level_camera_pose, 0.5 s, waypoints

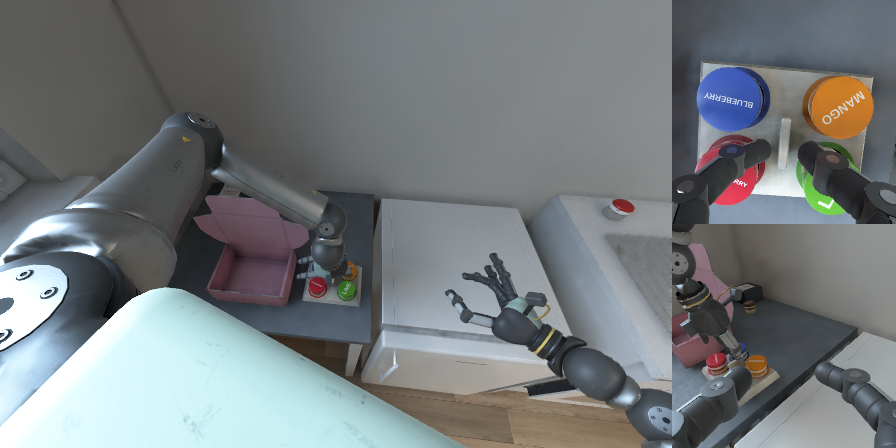R 279 537 240, -63 20 75, 76 0 65, 44, tips 0 -32 145, 23 103 129, 0 30 147, -23 103 129. L -11 716 366, 3 97 26, 99 -1 -10, 18, tips 0 19 145, 23 -102 129, 0 -17 146, -23 -101 131. Base. Head 26 52. Camera 785, 0 79 61, 100 0 0
R570634310437520575576500565044t500500500i500500500m500500500r500500500 L497679341503597526599499490018t500500500i500500500m500500500r500500500 B500500500 E500500

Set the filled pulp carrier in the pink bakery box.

Rt500499500i500501500r500501500 L497687341503597526600500491018r500498498
